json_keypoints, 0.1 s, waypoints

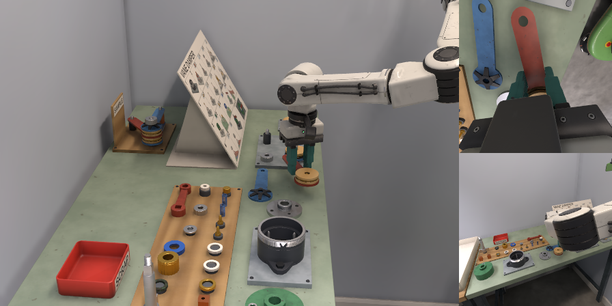R 650 290 917, 0 0 -100, -79 -61 0, 31. Base. Camera 326 1599 1603, 33 -84 -44, -93 -36 0
{"arm": {"points": [650.3, 290.4, 1036.6, 670.3, 305.7, 916.6, 630.3, 274.8, 916.6]}, "base": [0.0, 0.0, 0.000]}

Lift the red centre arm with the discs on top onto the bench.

{"arm": {"points": [649.0, 289.7, 1018.2, 657.0, 296.3, 898.2, 640.8, 283.7, 898.2]}}
